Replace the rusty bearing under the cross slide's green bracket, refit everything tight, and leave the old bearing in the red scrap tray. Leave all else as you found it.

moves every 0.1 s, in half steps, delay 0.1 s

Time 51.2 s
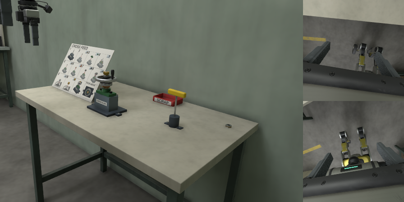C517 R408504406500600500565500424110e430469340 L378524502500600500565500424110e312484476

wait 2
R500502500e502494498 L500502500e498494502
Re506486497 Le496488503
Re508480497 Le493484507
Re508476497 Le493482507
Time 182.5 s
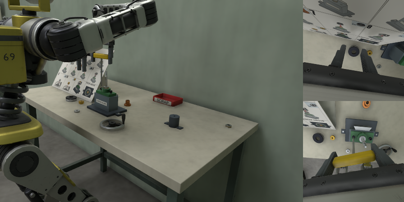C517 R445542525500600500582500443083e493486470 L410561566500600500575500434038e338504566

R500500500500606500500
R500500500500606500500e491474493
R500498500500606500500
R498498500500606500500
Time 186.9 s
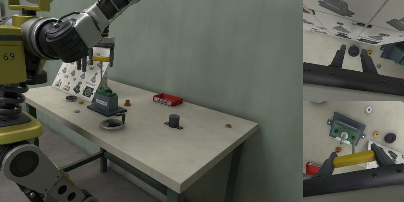C517 R445545524500600500400500490083e485471467 L410561566500600500575500434038e338504566

R502506500500390500500e522530505
R502506500500390502500
R502506500500390500500
R502506500500390500500
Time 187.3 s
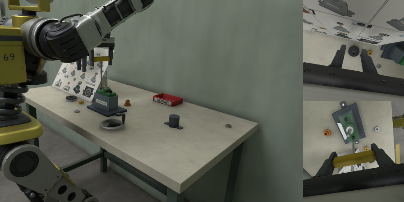C517 R445545524500600500440500420083e489477468 L410561566500600500575500434038e338504566

R502506502500390500500e515528506
R502506502500390502500
R502506502500390502500
R500506502500390500500e509524505
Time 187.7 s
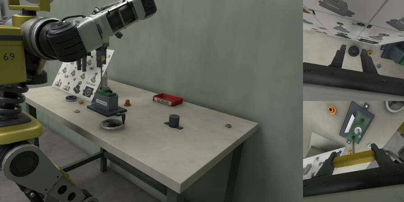C517 R445545524500600500517500402083e492483470 L410561566500600500575500434038e338504566

R500506500500392500500
R500506500500392500500
R500506500500390502500
R500506502500390502500
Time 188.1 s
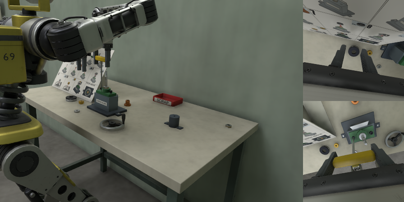C517 R445545524500600500584500445083e494488471 L410561566500600500575500434038e338504566

R500506502500390502500e505520505
R500504500500400500500
R500504500
R500500500500496500500
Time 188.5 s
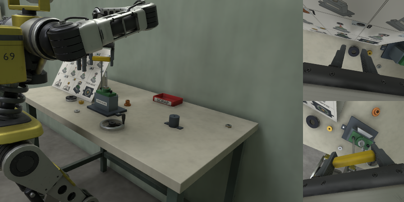C517 R445545524500600500600500506083e494491471 L410561566500600500575500434038e338504566

R500488500500512502500
R500476500500516502500
R500480500500548500500
R500492500500586500500
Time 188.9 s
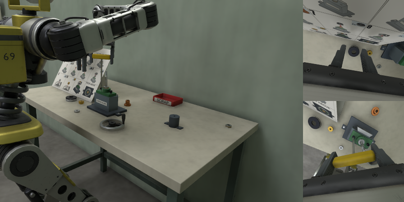C517 R445541524500600500599500485083e494489471 L410561566500600500575500434038e338504566

R500500500500602500500e493476493
R502500500500604500500
R500500500500606500500
R500500500500606500500
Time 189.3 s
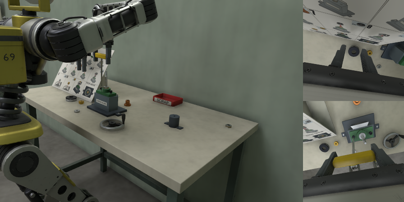C517 R445542524500600500559500419083e492484470 L410561566500600500575500434038e338504566

R500500500500606500500e491472493
R500498500500606500500
R500498498500606500500
R500500500502606500500
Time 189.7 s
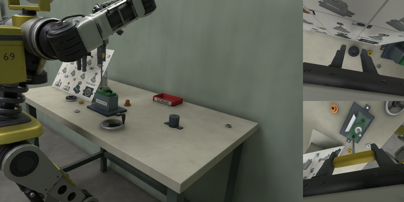C517 R445541524500600500483500401083e490478468 L410561566500600500575500434038e338504566

R500500500500606500500e485470492
R498500498500606500500
R498498500500606500500
R500500500500606500500
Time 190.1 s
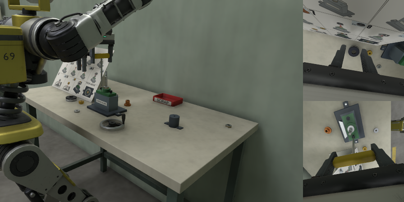C517 R445541524500600500417500444083e487472467 L410561566500600500575500434038e338504566

R500500500500606500500e475470493
R500500500500606500500
R500498500500606500500
R500498500500606500500
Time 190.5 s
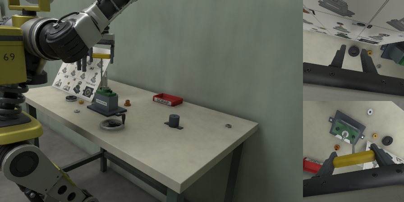C517 R445541524500600500402500521083e481466465 L410561566500600500575500434038e338504566

R500500500500606500500
R500500500500606500500e461468493
R498500500500606500500
R500498502500606498500
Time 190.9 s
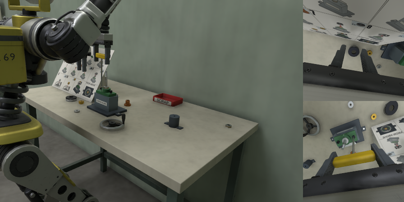C517 R445542524500600500448500585083e474459464 L410561566500600500575500434038e338504566

R500500500500604500500
R500500500500606500500
R500500500500606500500e466482498
R500498502500598500500e476488499
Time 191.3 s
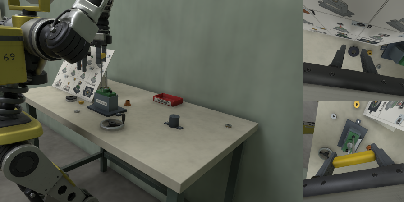C517 R445541524500600500525500597083e465455463 L410561566500600500575500434038e338504566

R502500500500560500500
R500500500500522500500
hold
hold
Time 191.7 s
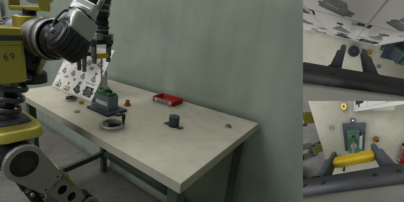C517 R445542524500600500551500586083e463454463 L410561566500600500575500434038e338504566

R500506500
R502514500
R502518498
R500518500
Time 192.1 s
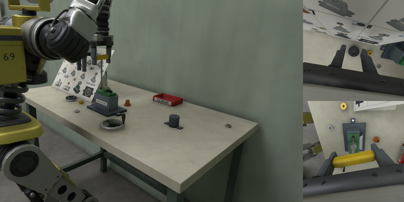C517 R445544524500600500550500586083e463454464 L410561566500600500575500434038e338504566

R500512500
hold
hold
R500506500500454500500
R500506500500408500500
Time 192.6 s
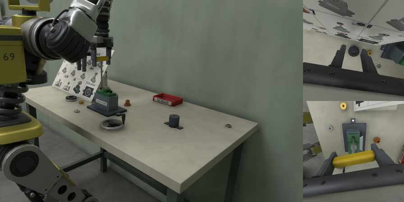C517 R445545524500600500547500588083e465455464 L410561566500600500575500434038e338504566

R500506500500390500500
R500506500500388500500
R502506500500388500500
R502506498500390502500
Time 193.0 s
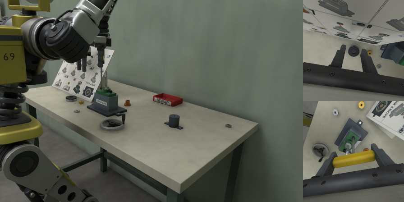C517 R445545524501600500468500595083e475461465 L410561566500600500575500434038e338504566

R502506500500390500500
R502506500500388500500
R502506500500388500500
R502506500500390500500e526530505
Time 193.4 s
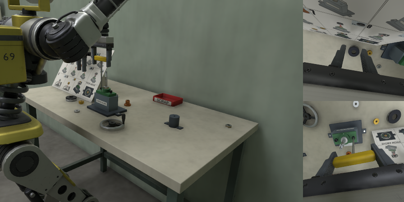C517 R445545524500600500408500540083e483468467 L410561566500600500575500434038e338504566

R502506500500390500500
R502506500500388500500
R502506500500388500500
R502506500500388500500e519528507
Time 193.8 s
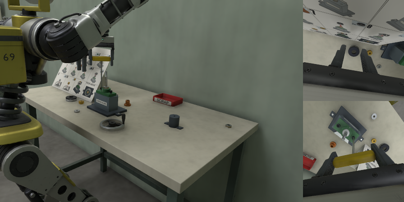C517 R445545524500600500409500459083e488475468 L410561566500600500575500434038e338504566

R502504500500388500500
R502506500500390500500
R502504502500390500500
R502504502500388500500
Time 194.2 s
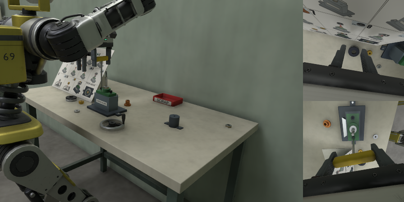C517 R445545524500600500468500405083e491481469 L410561566500600500575500434038e338504566

R502504502500388500500e509524505
R502504502500390500500
R502506502500390500500
R502506502500388500500
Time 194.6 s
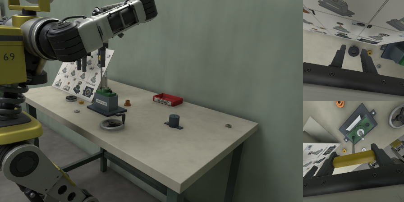C517 R445545524500600500549500413083e493486470 L410561566500600500575500434038e338504566

R500506502500388500500e508522503
R500506500500390500500
R500506500500390500500
R502506500500396500500
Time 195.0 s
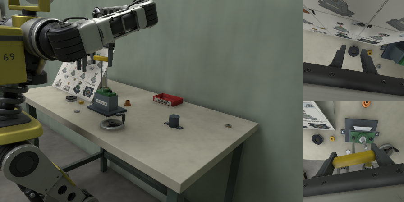C517 R445545524500600500597500477083e494491471 L410561566500600500575500434038e338504566

R502506500500434500500
hold
R500506500500496500500
hold
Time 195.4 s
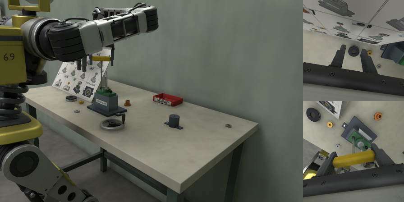C517 R445545524500600500599500516083e495493472 L410561566500600500575500434038e338504566

R500506500500502500500
R502504500500512500500
R502500500500520500500
R500484500500516500500
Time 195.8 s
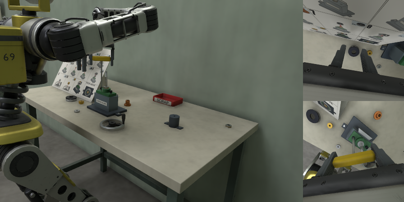C517 R445545524500600500600500508083e495492472 L410561566500600500575500434038e338504566

R502470502e495476495
R515474508500506500500e499482494
R535488511500510500500
R565500498500516500500
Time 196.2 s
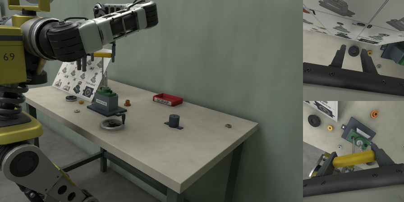C517 R449540526500600500600500502083e495489470 L410561566500600500575500434038e338504566

R589508481500520500500
R597512466500522500500
R594514460500524500500
R592514455498524500500
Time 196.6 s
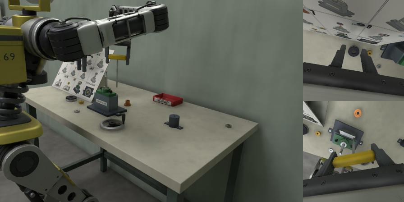C517 R469542520500600501599500485083e506493457 L410561566500600500575500434038e338504566

R591516453498524500500e538510426
R591516451500524500500e534512424
R589516449500524500500e528512427
R587518447500524500500
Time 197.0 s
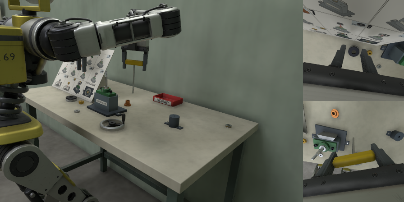C517 R489546509499600500595501467083e513495441 L410561566500600500575500434038e338504566

R587518447500524498500
R587516447498524498500
R587516447498524500500
R587518447500524500500
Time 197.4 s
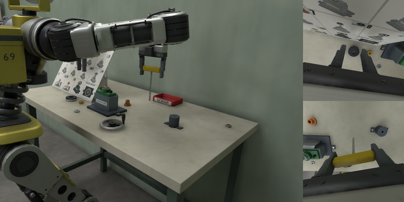C517 R508550497500600500587500451083e517500425 L410561566500600500575500434038e338504566

R586518444500522500500
R582518446500522500500e499508447
R573516451500520500500
R553510464500516498500
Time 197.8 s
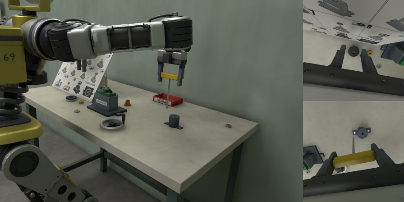C517 R526554485499600501578501437083e517502414 L410561566500600500575500434038e338504566

R533508478498510498500
R515504490
hold
hold
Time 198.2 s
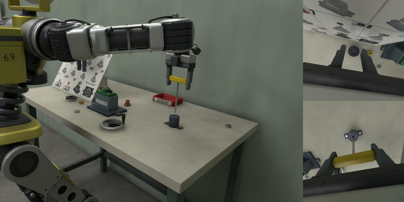C517 R531555482500600500575500434083e517503412 L410561566500600500575500434038e338504566

hold
hold
R498510502
R498520504
R498524502
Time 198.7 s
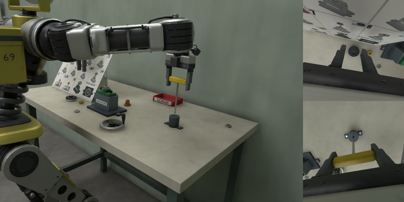C517 R530557483500600500575500434083e517504412 L410561566500600500575500434038e338504566

R500518500
R500510500
R500504500
hold
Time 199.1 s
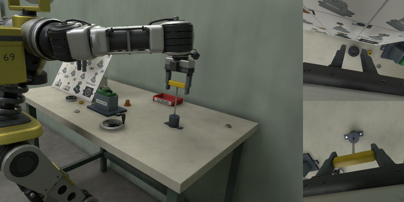C517 R530560483500600500575500434083e517505412 L410561566500600500575500434038e338504566

hold
R500520500
R500540500
R500542500
R500534500
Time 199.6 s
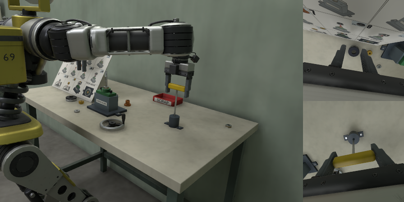C517 R530565483500600500575500434083e517507412 L410561566500600500575500434038e338504566

R500520500
hold
hold
R500500500502500500521 L515500490496500501540
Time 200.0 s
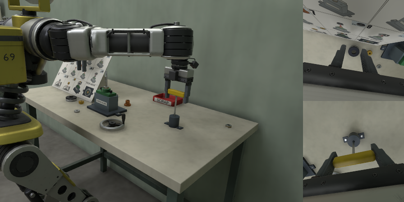C517 R530569483500600500575500434083e517508412 L410561566500600500575500434038e338504566

L533498476493500505540e547484510
L556496457489500511540
L572496443484500514540
L579498436484500516532
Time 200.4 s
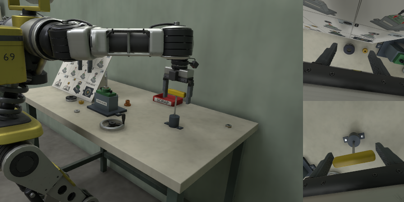C517 R530569483500600501575500434104e517508412 L419560559494600493575500434093e354501569

R500498500 L579498434484500516500
R500482500 L578500429482500514500
R500462500 L576504429482500514500e607502481
R500438498 L574506427482500514500
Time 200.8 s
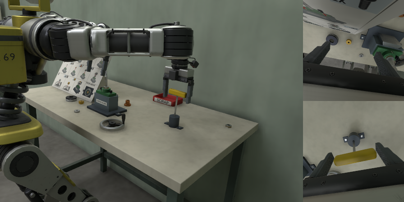C517 R530566483500600501575500434104e517507411 L436560544482596480575500434110e379501567

R501424492 L570510422482500514500
R502424472 L561518419482500514500
R504436452 L547528419484500514500
R504458452 L521546434487500510500e547532476
